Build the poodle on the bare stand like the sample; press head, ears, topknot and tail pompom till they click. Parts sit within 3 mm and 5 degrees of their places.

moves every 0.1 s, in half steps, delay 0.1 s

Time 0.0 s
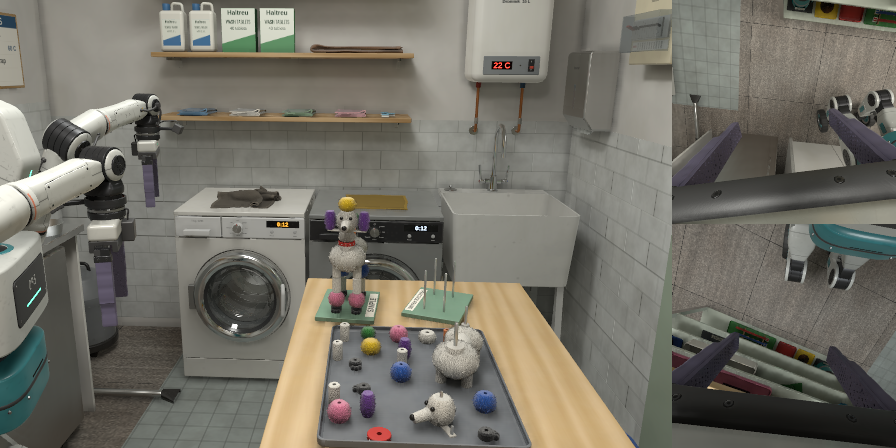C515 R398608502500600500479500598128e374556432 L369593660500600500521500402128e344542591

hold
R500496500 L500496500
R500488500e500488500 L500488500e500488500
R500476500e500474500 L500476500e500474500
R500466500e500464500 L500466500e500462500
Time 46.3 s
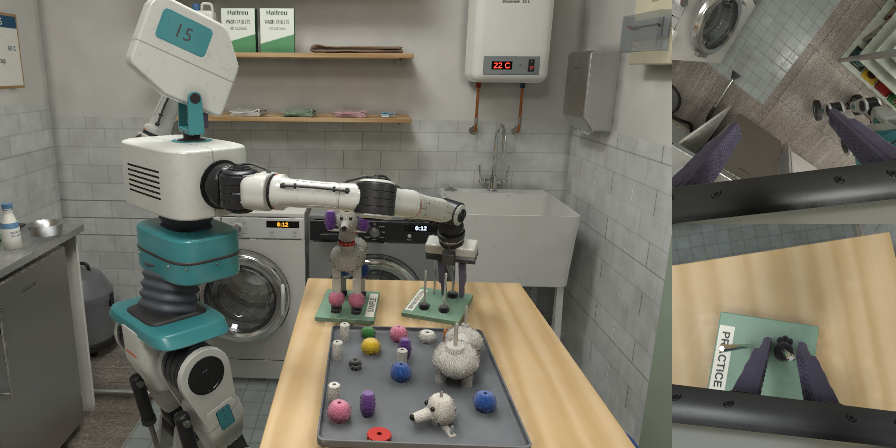C515 R580650630514594532593499462037e520567556 L377549759500600500568500427128e392498687

R500462500
R500434500e499472496
R500408500
R500394500499504502500
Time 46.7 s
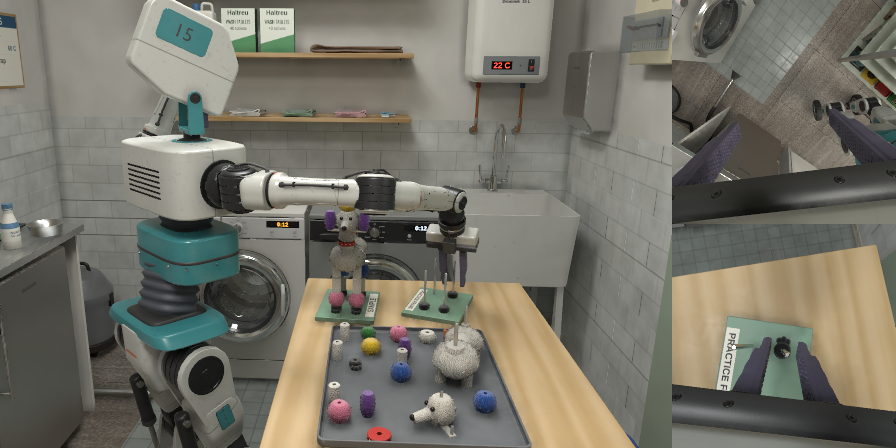C515 R580636630514594532593499462037e519562555 L377549759500600500568500427128e392498687

R499398496497510501500
R500414481495518503500
R496436459494528505500
R492458431494540505500
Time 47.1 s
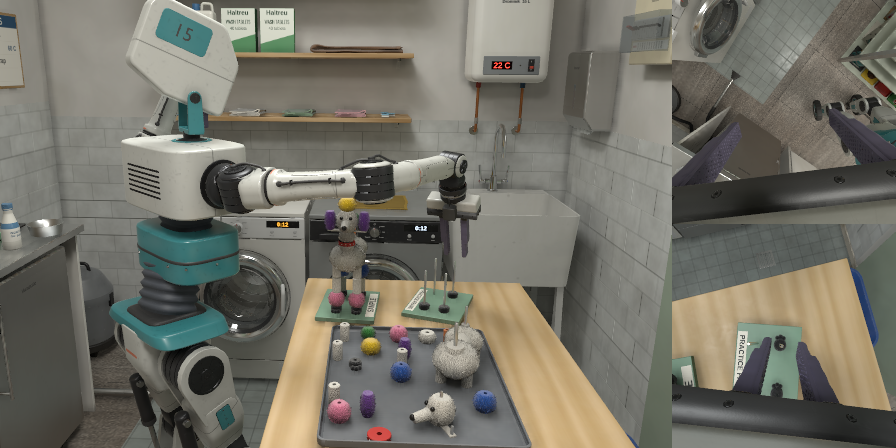C515 R580617626516595528587500450037e518556552 L377549759500600500568500427128e392498687

R486480403492548506500
R481498387492554506500
R478512384493558508500
R468520389495558509500
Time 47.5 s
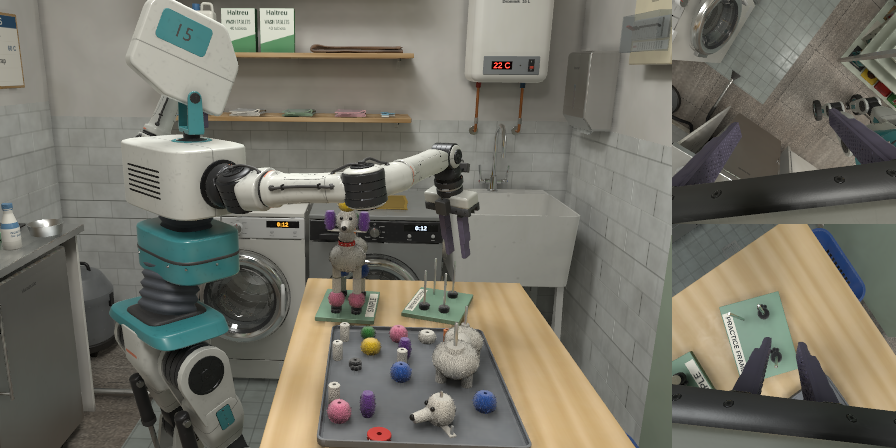C515 R576615602521597515560500420037e511559537 L377549759500600500568500427128e392498687

R454526398496558507500
R443532409496558507500
R431536420498560508500
R423538432498560508500
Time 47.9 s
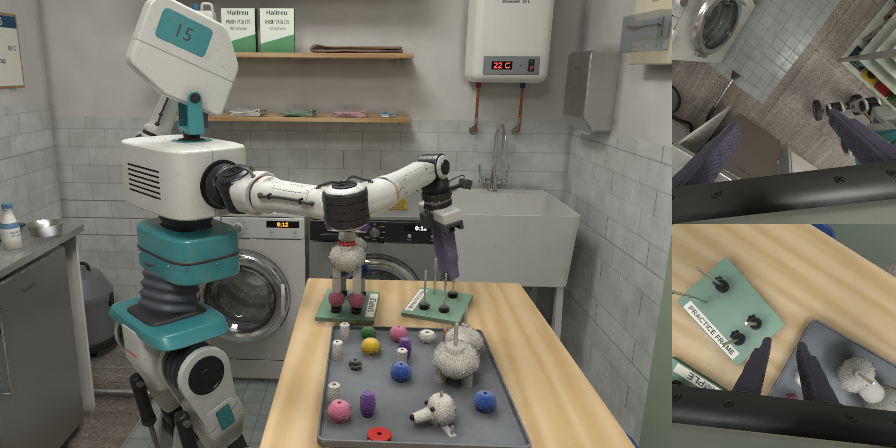C515 R564622582520598504520500402037e501566523 L377549759500600500568500427128e392498687

R417540443498558506500e449536457
R414538448500558506500e448538459
R413534450501560504500e445536462
R414528446501560504500e439532462
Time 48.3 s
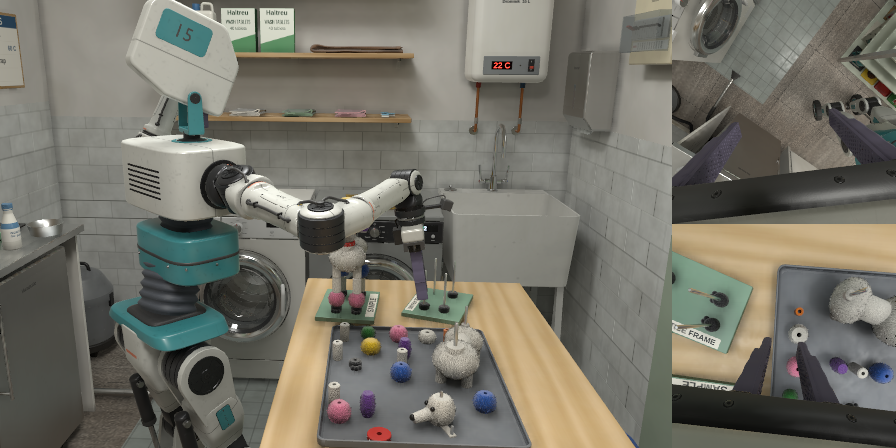C515 R545630570517598496475500403037e489574513 L377549759500600500568500427128e392498687

R417520443501560504500e435532465
R424510436499560502500
R429500432499560502500e425512466
R432492429499560502500e424488468
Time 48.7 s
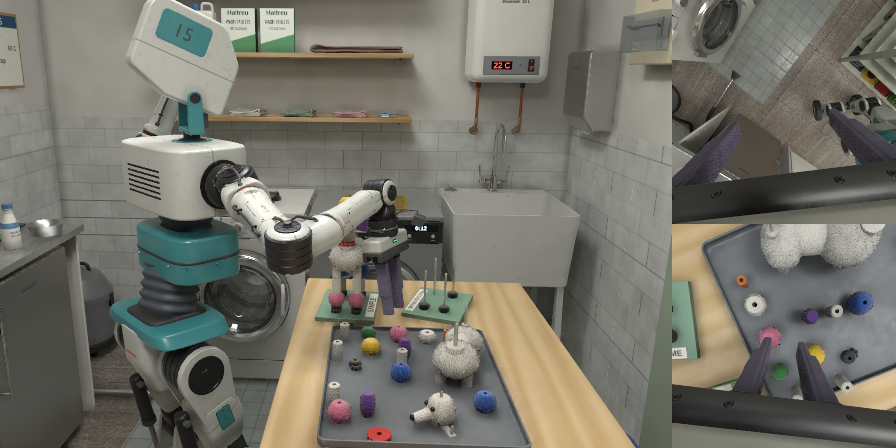C515 R528633556513599490435501424037e473580506 L378549759500600500568500427128e392498687

R437484426499558502500e423472472
R444486426499558502500e424458476
R448496425497558501500e422452480
R455512436498552499500e432468489
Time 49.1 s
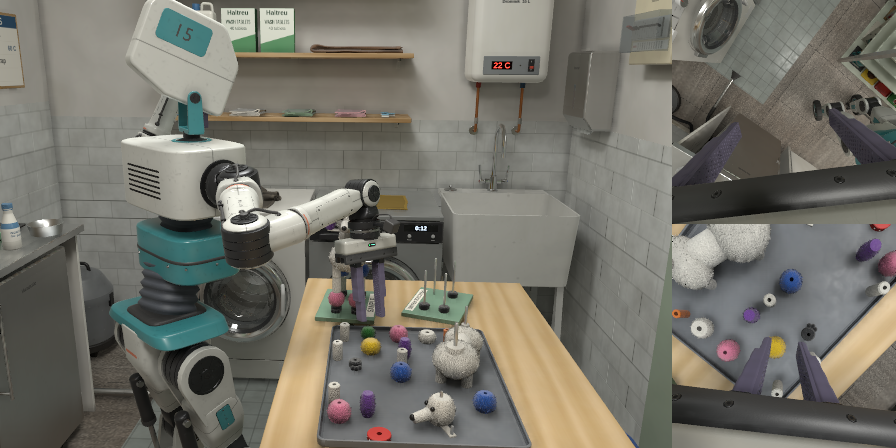C515 R515630540507599485409500459037e455572500 L377549759500600500568500427128e392498687

R466532454498546499500
R477540472497538501500
R490536486499528502500
R497524495500516500500
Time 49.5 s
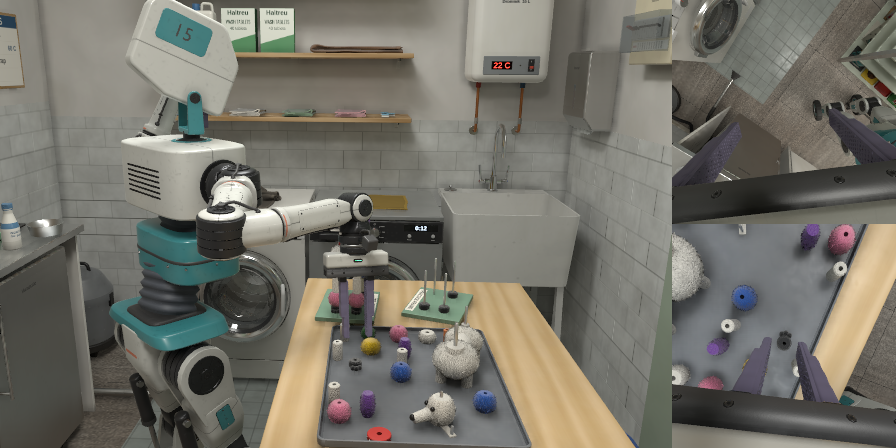C515 R510638533502598483401500487037e449570499 L378549759500600500568500427128e392498687

hold
R500502500
hold
hold
R499518502500498500500
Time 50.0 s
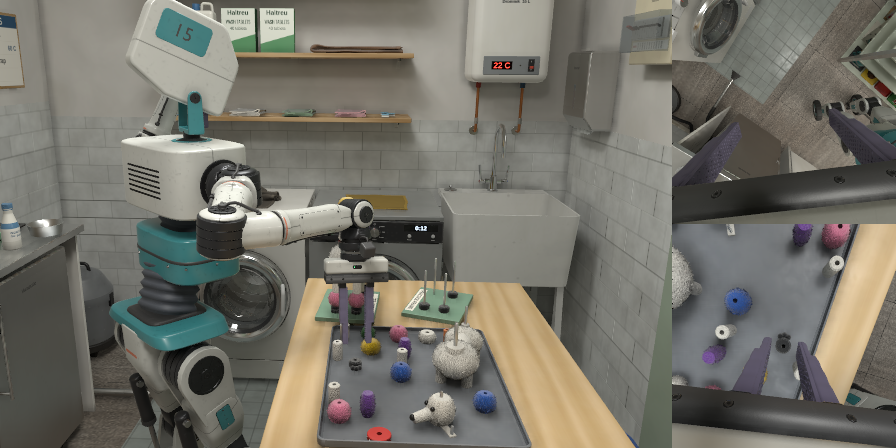C515 R510639533502598483401500489037e449570499 L377549759500600500568500427128e392498687

R497536503500496500500
R497550503e504508501
R499552502e510510503
R502542501e508508502
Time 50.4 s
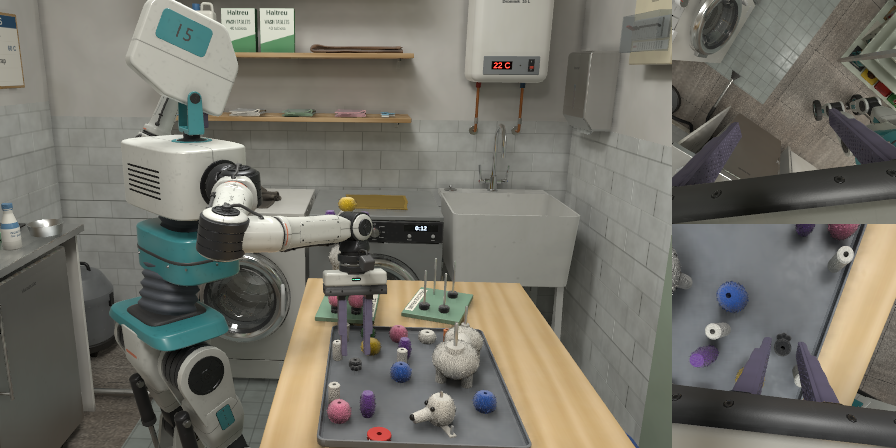C515 R510649533502598482401500488037e450571500 L377549759500600500568500427128e392498687

R500530500
R500516500
hold
hold
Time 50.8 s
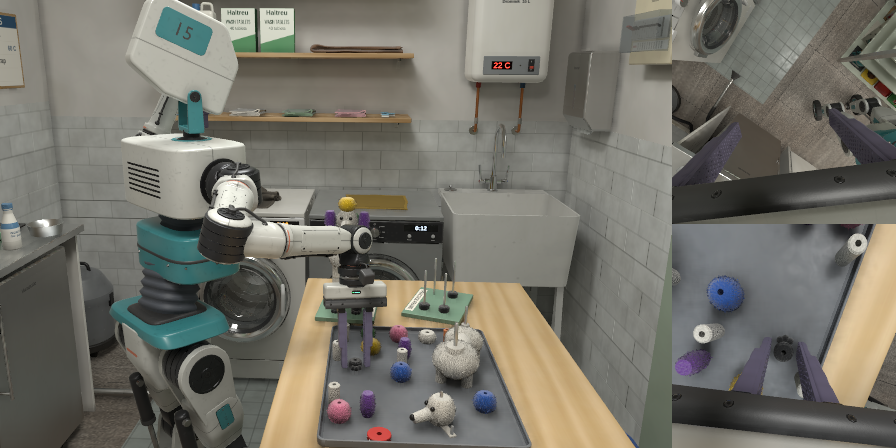C515 R510653533502598483401500488037e450572500 L377549759500600500568500427128e392497687

R500498500500500500480
R500500500
hold
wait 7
R500476500
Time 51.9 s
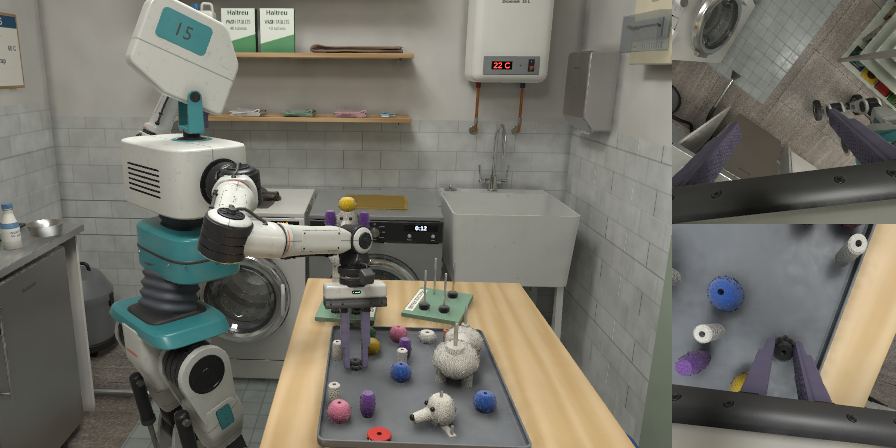C515 R510653533502598482401500488027e450572500 L377549759500600500568500427128e392497687

R499448502500498500500
R501428504504490501500e486494498
R505420510508480502500e492498500
R516428528511470504500e516504503
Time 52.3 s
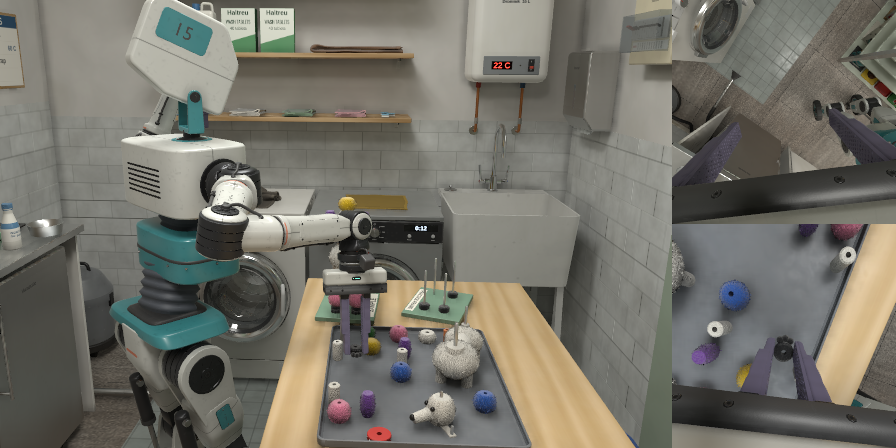C515 R510641534503599485402500482027e448571499 L377549759500600500568500427128e392498687

R531444547515460505500e542504505
R544468568517452507500e569502507
R552486583518448510500e593500517
R555492591515446511500e600498521
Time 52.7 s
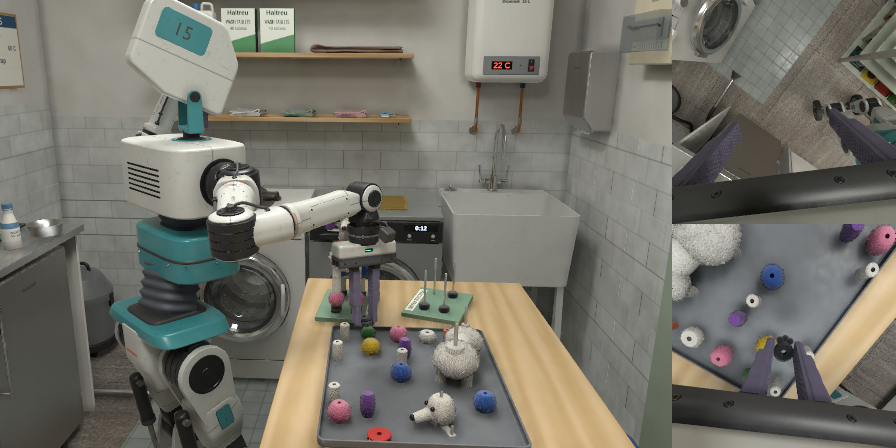C515 R517631546501600497412499453027e462571501 L377549759500600500568500427128e392498687

R555492591516446509500e603490532
R554486588512446510500e603490540
R555474584510444509500e603488551
R552464581506442506500
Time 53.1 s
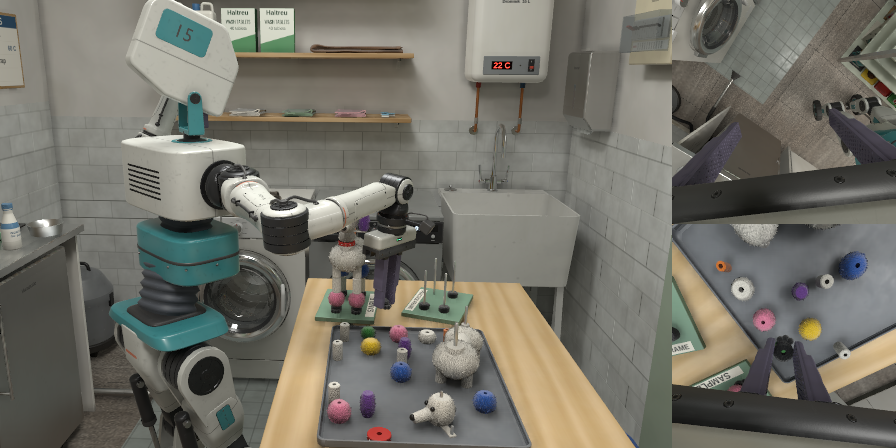C515 R529628565491600505439499421027e485569511 L377549759500600500568500427128e392498687

R551454577505444506500
R548448574503444503500
R547444571502442501500
R547444569499442497500
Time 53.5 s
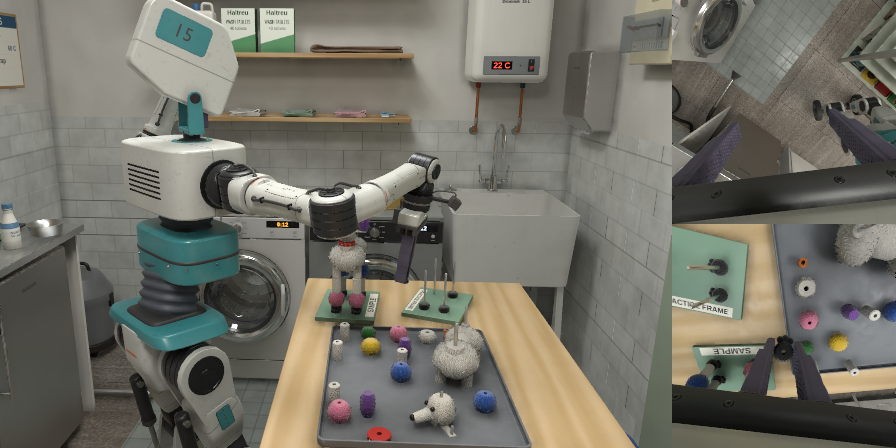C515 R540617582485599503478500402027e504565526 L378549759500600500568500427128e392498687

R549448572499442496500
R550456576500442492500e546472579
R548464580503444490500
R547472584504444487500
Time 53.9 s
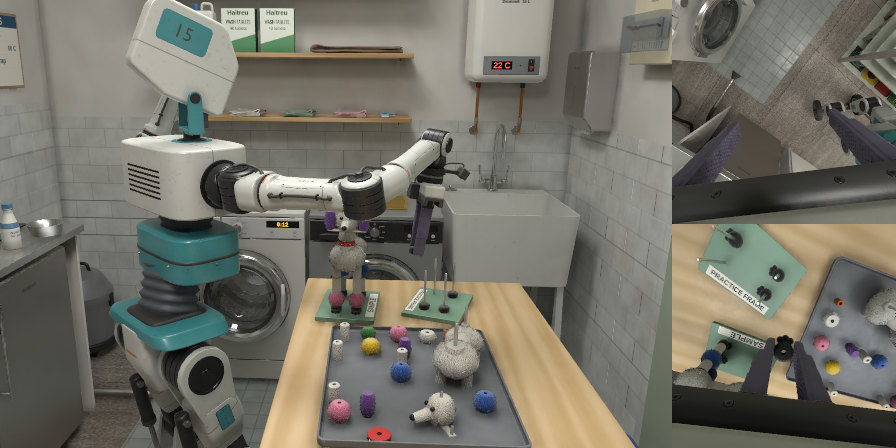C515 R551607598489599497522500402027e515559545 L378549759500600500568500427128e392498687

R546484588507444485500
R545496590509444486500
R543508589510444487500
R538522585513444485500
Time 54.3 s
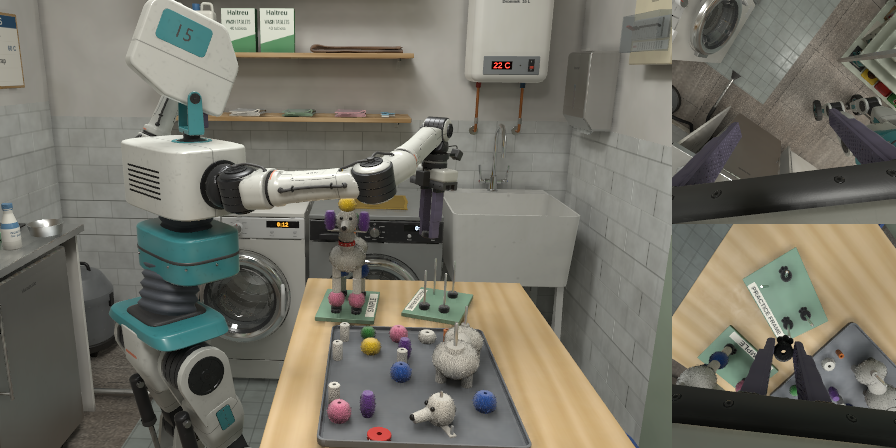C515 R561604618499600499560500420027e520557561 L377549759500600500568500427128e392498687

R534536578515446486500
R525548560516452488500
R517554539513458492500
R509546519511470493500
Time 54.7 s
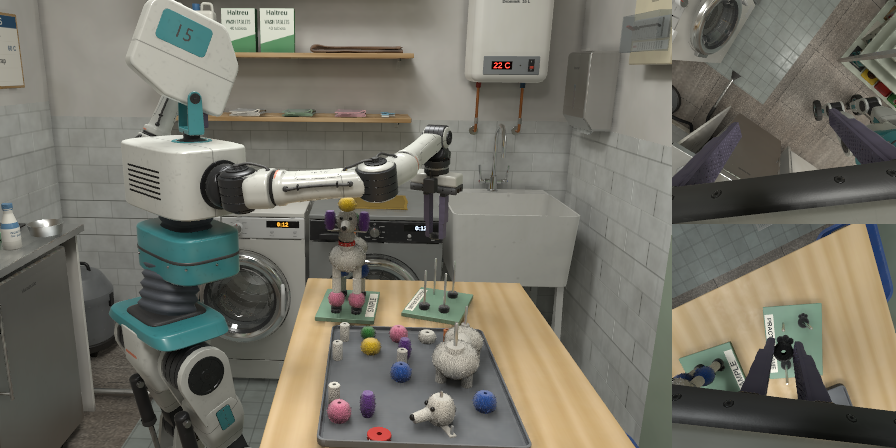C515 R567612633506599510586500449027e521561565 L377549759500600500568500427128e392498687

R504534508509480497500
R501518503504490499500
hold
R500500500500500500500
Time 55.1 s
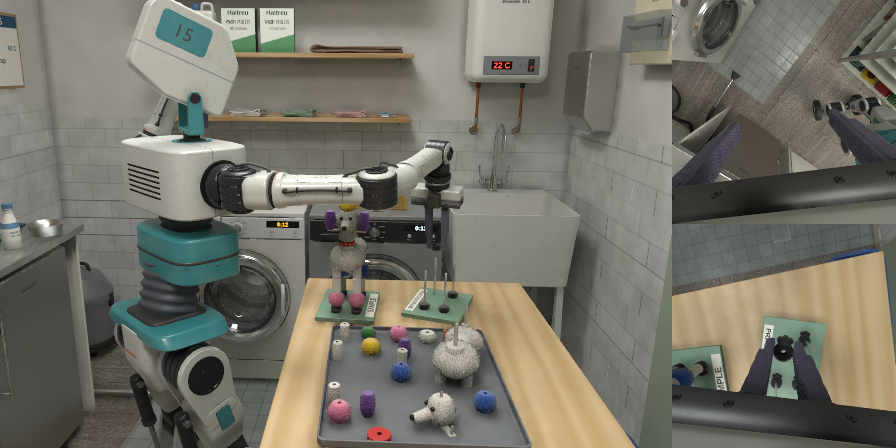C515 R568618635506599516592500461027e521563563 L377549759500600500568500427128e392498687

hold
R499502497
R498516499500498500500
R500528500501496498500
